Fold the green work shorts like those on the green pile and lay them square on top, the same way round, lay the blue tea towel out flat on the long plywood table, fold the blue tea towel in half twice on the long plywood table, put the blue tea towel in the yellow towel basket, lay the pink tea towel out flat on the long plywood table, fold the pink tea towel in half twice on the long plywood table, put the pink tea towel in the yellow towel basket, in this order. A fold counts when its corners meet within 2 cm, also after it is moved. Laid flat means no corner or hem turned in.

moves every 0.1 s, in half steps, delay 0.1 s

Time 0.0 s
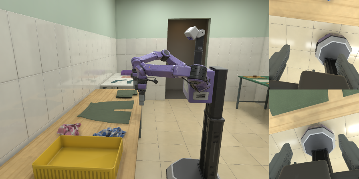C513 R501583624500600500513500599094e569516672 L511586524500600500513500599094e581531479

hold
R500500502
R493502503500502502500
R484504509499506508500
R471506515498510514500
R457508523497516520500
R442508529496520526500
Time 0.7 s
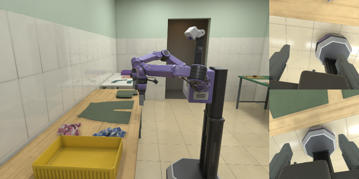C513 R499583625497600500516501599094e569516673 L511586524500600500514500599094e581531479

R429510537493526531500
R416508542490530537500
R407506547485532542500
R398502552482536548500
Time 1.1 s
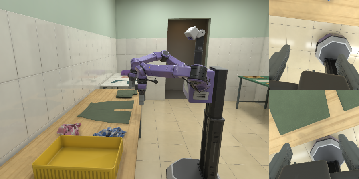C513 R489585630482598498527507596094e569518676 L511586524500600500514500599094e581531479

R393498557475538552500
R391494558468540555500
R390486560460538558500
R394480561453536559500
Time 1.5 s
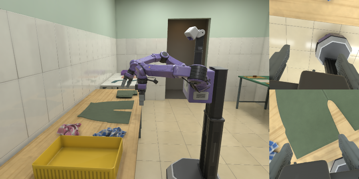C513 R473585639456590493541527587094e569521683 L511586524500600500514500599094e581531479

R402472560445534560500
R415466558437528558500
R430460555430522555500
R449456550426512552500
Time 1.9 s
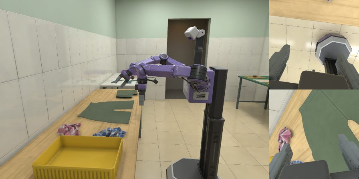C513 R457582648429569483543561567094e570527693 L511586524500600500514500599094e581531479

R468448545423502550500e525546569
R487438540425490548500e529544566
R508422538433476547500e534538563
R531408532447460548500e537532557
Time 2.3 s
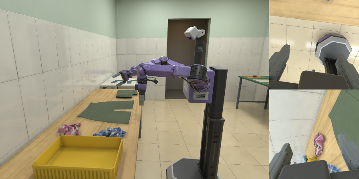C513 R450574655414536465524591535094e574533703 L511586524500600500514500599094e581531479

R554402528464446545500e540528553
R579410522485436540500e541518548
R600430523507428532500e543514544
R616462532529426523500e538504537
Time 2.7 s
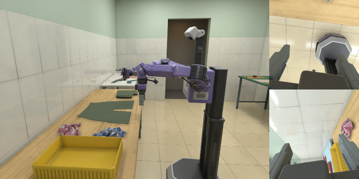C513 R456560660420505440495599514094e580538712 L511586524500600500514500599094e581531479

R623498550549428510500e539500533
R623536576567434497500e540500529
R620570606580446483500e536498526
R614592639586460470500e534502526
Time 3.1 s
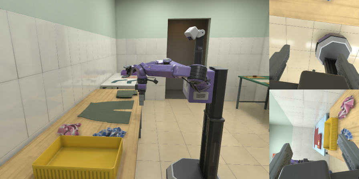C513 R474556666447512416478594528094e586538718 L511586524500600500514500599094e581531479

R609602669590474461500e537498523
R605600692591488453500e531500520
R604592711590500448500e530500517
R603576718586510448500e526498515
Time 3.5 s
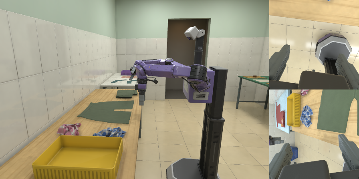C513 R491571689468557424485576563094e592538722 L511586524500600500514500599094e581531479

R603560718582516449500e522502514
R600542708575522452500e522500512
R597526693568526457500e520500512
R590510672561526462500e519500509
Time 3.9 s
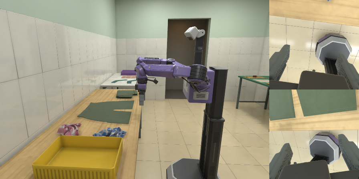C513 R507582722484589458506543590094e597539724 L511586524500600500513500599094e581531479

R582500648552524466500e513500506
R570494622543522473500e511500506
R557492593534518477500e508500503
R541492566525514486500
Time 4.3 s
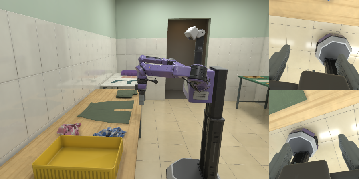C513 R520583746499599487524513596094e599539726 L511586524500600500514500599094e581531479

R526494539516508491500
hold
hold
hold
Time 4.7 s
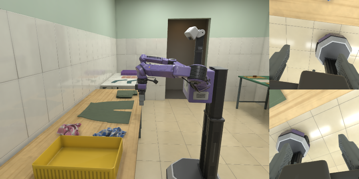C513 R525582754505600498531501595094e600539726 L511586524500600500514500599094e581531479

hold
B503500500
B511500500
B523500500
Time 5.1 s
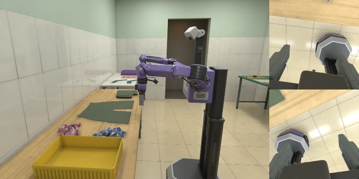C513 R525582754505600498531500595094e600539726 L510586524500600500513500599094e581531479

B535500500
B545500500
B554500500
R496502501 B561500500
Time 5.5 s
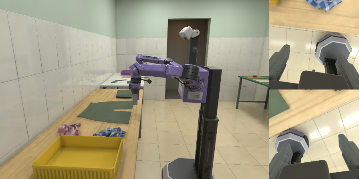C513 R509582757505600498531500595094e581539729 L494586526500600500513500599094e562531481

B565500500
B566500500
B566500500
B563500500
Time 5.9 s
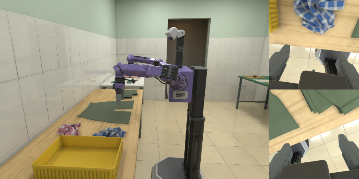C513 R485582760505600498531500595094e560539731 L471586529500600500514500599094e541531484

B558500500
B550500500
B541500500
B530500500
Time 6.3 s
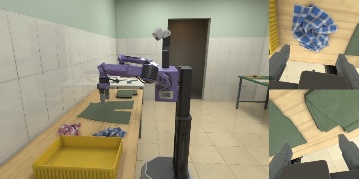C513 R458583764505600498531500595094e531539735 L443586533500600500514500599094e513531488

B518500500
B507500499
B503500491
B505500479
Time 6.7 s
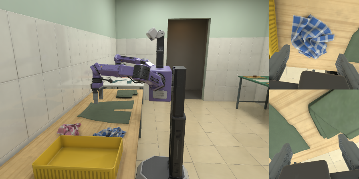C513 R451583765506600498531500595094e527539736 L436586534500600500514500599094e508531489

R504500503 L500498502 B509500464
B513499451
L495502507 B516499441
R503502505 L499500506 B518499433
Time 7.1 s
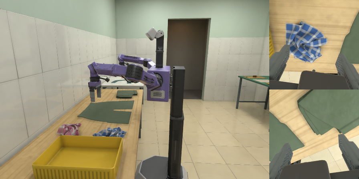C513 R464582775505600498540500592094e536539739 L428586546500600500523500597094e494531495

B519499428
B520499423
B521499423
L500500502 B521499424
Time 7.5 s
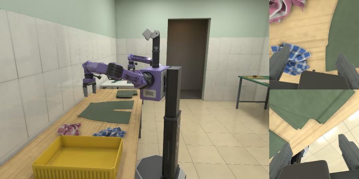C513 R498582796504600497560500580094e562539745 L408586583500600500545500589094e456531521

B519499428
B517499434
B515499444
B512499455
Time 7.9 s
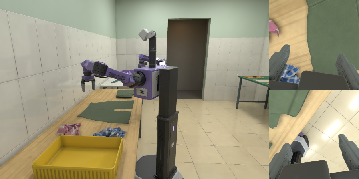C513 R526582807504600496574500568094e577539745 L399586614500600500561500580094e438531540

R498498498 L499500496 B509500468
R496498497 B505500482
R496498497
R496498497 L501500494
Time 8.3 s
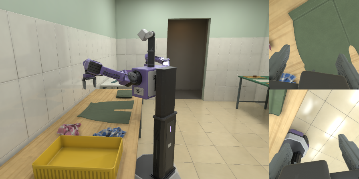C513 R543582811503600495580500560094e587539744 L397586632500600500568500573094e428531554

hold
hold
hold
hold
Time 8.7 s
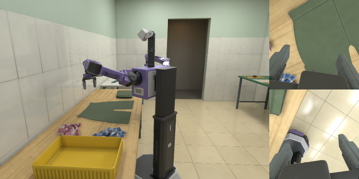C513 R543582810503600496580500560094e587539744 L397586631500600500569500573094e428531553

hold
hold
R498498498500498500500
R494496497500494500500
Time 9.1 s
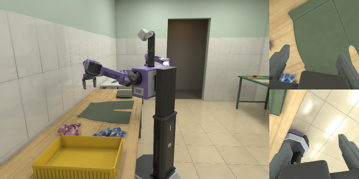C513 R543582810503600496580500560094e587539744 L397586631500600500568500573094e428531553

R487494492500488500500
R482490487500480498500
R473486481498472498500
R468482476498466498500
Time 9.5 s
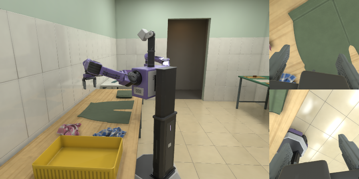C513 R541581810504600496577500564094e587539744 L397586631500600500568500573094e428531553

R460478473499460496500
R458478473499456496500
R454476472499454496500
R454476470499454496500
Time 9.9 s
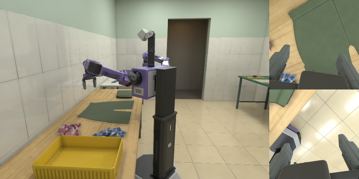C513 R536579806506600496563499578094e584537744 L397586631500600500568500573094e428531553

R454476470498454498500
R454476470498454498500
R456476470498454498500e477494502
R454476470499454496500
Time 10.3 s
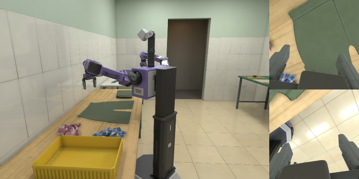C513 R529575801509600497542499591094e581535743 L397586631500600500568500573094e428531553

R454476470499454496500
R454476470499454496500
R456476472497454495500
R458478473497456495500
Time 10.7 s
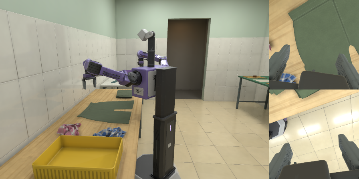C513 R521571796512599499515499599094e576533743 L397586631500600500568500573094e428531553

R464480476498462498500
R469484480498468498500
R478488486500478498500
R486492489500484500500
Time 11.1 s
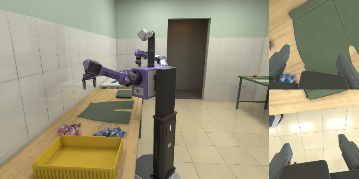C513 R515568793514599501494500600094e573531743 L397586631500600500568500573094e428531553

R491496494
R494498497500496500500
hold
hold
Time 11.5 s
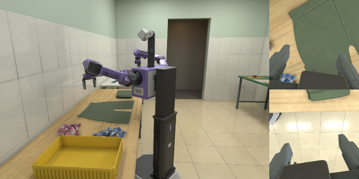C513 R514567792514599502489500599094e572531743 L397586631500600500568500573094e428531553

hold
hold
R501506496 L499504506
R500512490498500500496 L498508514502496502496
R495524479498502500500 L493516527503494505500
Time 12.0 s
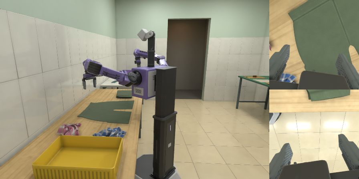C513 R513567791514599502489500599094e572531743 L397586631500600500568500573094e428531553

R492536466498502498494e517516505 L491526541503490509493
R486552451500504498500 L488538559504486511500
R482568438501506496494 L483548576506480515494
R478580425501506496500 L479556590509476518500
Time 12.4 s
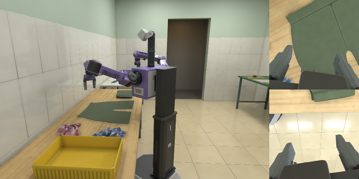C513 R512572787515599501490500600084e574533743 L396590636497600501565501576084e427529558

R476588415499508496493 L477564600509476520493
R473594410499508496500e509526508 L476568605511474520500e479492598
R473596408499508496493 L475570609511474520493e482498604
R473596408499508496500 L475570609511474520500e485504609
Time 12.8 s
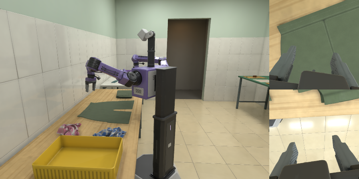C513 R509585775517599501494500600071e577536744 L392599651487599503555504584071e424526571

R473596406499506496494 L477570610511474520494e490508616
R475596407499506496500 L477568610510472522500e496514619
R475596407499506496493 L477568610512472522493
R475596407499508496500 L477568610512472522500
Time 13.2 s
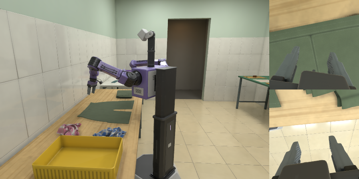C513 R504600761520598500498500600058e576540745 L388610667476597505541506591058e422527589

R473596406499508496494 L475570609513474520494
R473596406499508496500 L475570609511474520500
R473596408499508494494e445530503 L476568607511474520494
R474592412 L476564603510474522500
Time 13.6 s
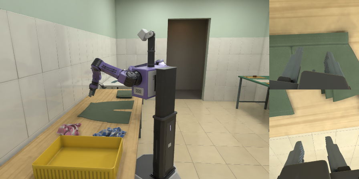C513 R500617745523597499503500600039e567544746 L384622686464593506525504597039e425534613

R478586417499506496497 L480560596509476520497e537578606
R482572428500506498500 L484550582509480518500
R484560440 L487542567508482514500
R487542455500504498500 L490530549506488511500
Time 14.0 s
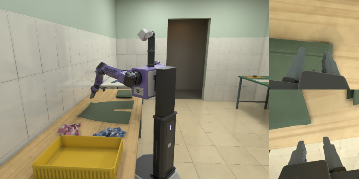C513 R496630732525597498506500600036e559548746 L381631700454589504513502599036e431545628

R491530470 L494520534505492507500
L497510520503496505500
R499508492
hold
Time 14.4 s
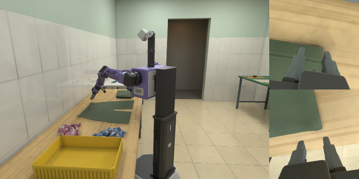C513 R495635728526596498507500600036e556549745 L380634706451587504508500600036e433550633

R500500498
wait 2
R498502500 L500502500
R498506500 L500506500
R496512499 L498510500
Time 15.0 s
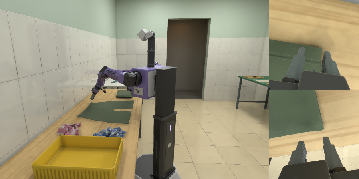C513 R495635727526597498508500600036e556550745 L380634706450587504508500600036e433550633

R496514499 L498514500
R494514501 L498516500
R494514501 L500516500500498502500
R494514501 L500514500
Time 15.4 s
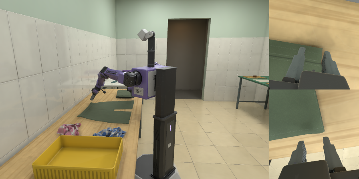C513 R494637727526596498508500600036e555551745 L379636706450587504508500600036e434552633

R494516499 L500514500
R494516499 L498514500
R494516499 L498514500
R494514501e496514499 L498514500
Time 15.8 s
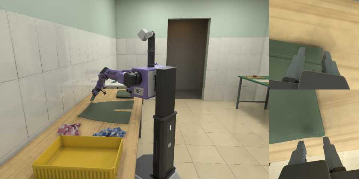C513 R493639727526597498508500600036e553552745 L379638706450586504507500600036e434553634

R494514501500500502500 L500514500
R494514501 L500516500
R496512499 L500514500
R498512500 L500512500
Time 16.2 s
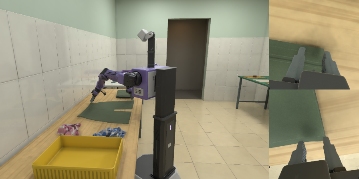C513 R492641728526597498508500600036e553554745 L379641706450586504507500600036e435555634

R500512500 L500512500
R500512500 L500510500
R500512500 L500512500
R500512500 L500510500
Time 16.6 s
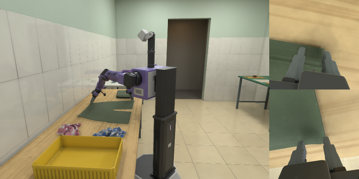C513 R492643728525597498508500600036e552555745 L379643706450586504507500600036e435557635

R500510500 L500512498
R500510500 L500510498
R500510500 L500512500
R500512500 L500510500
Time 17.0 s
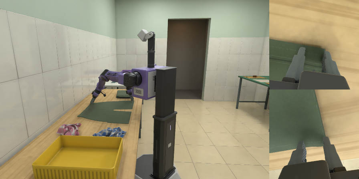C513 R492645728525597498508500600036e552556744 L379645706450586504507500600036e435558635

R500512500 L500510500
R500512500 L500510500
R500510498 L500510500
R500510498 L500512500
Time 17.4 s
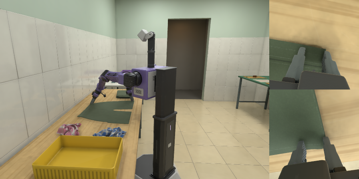C513 R492647728525597498508500600036e551556744 L379646706450586504507500600036e436560636

R500510500 L500512500500500500497
R500512500500500500497 L500512500500500500508
R500500500 L500500500
hold
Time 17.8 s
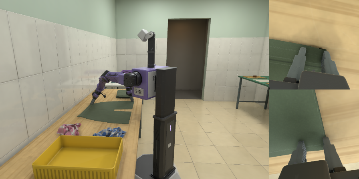C513 R492648727525597498508500600034e551557744 L379647706449586504507500600034e436560636

hold
hold
hold
hold
hold
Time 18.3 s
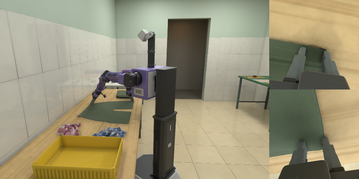C513 R492648727525597498508500600033e551557744 L379647706450586504507500600034e436560636

L500502500
R502504500 L500504500
hold
L498504500
R502506500 L498506500
R502506500500500498497 L498506500498500500496
hold
R500504500500500498494 L498506498500500500494
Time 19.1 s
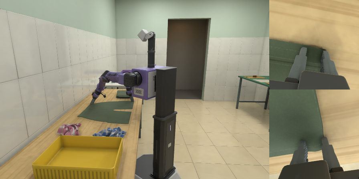C513 R492648727525597498508500600030e551557744 L379647706450586503507500600030e436560636

R500506498
R500506498500500500497 L499506496500500500497
R501506496 L497506495
R501506496500500500493 L497506495500500498494
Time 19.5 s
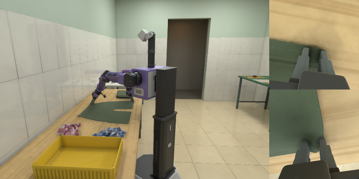C513 R492648727525597498508500600023e551557744 L379647705449586503507500600022e436560636

R501506494 L497506493
R501506494500500498496 L497506493500500498496
R501504494
R501504494500500498494 L497508495500500500496
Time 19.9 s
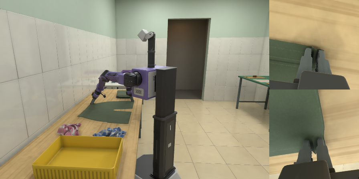C513 R492648726525597498508500600014e551556744 L379647705450587504507500600013e435559635

R499506494 L497508493
R499506494 L497506493498500500496
R499506494498500500497 L497506493
R499504492 L497508493
